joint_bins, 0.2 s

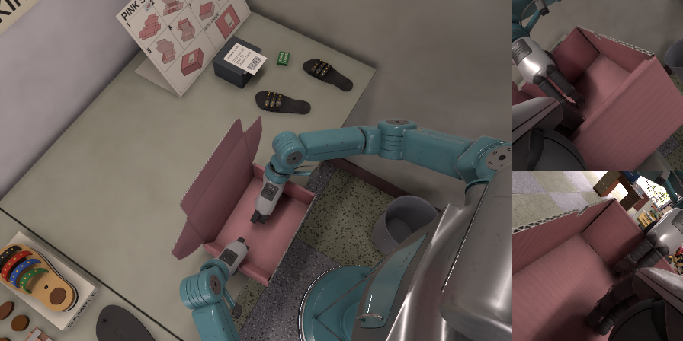R joints 47 23 -49 92 67 -73 -49, 469 -46 818, 9 0 -100, -4 100 0, 31, tips 15 24 125, 21 70 125, 4 70 125. L joints 38 26 -33 97 65 -82 -51, 461 117 822, 5 1 -100, -5 100 1, 28, tips 15 -28 123, 21 -71 125, 4 -71 125. Torso joints 286. Base. Camera 318 219 1818, 22 -32 -92, -85 -53 -1

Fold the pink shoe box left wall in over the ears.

128 128 128 128 128 128 128 89 128 128 128 128 128 129 128 128 128 129 129 127 128 128 126 128 24 130 112 119 128 139 123 128 135 125 128 128 128 128
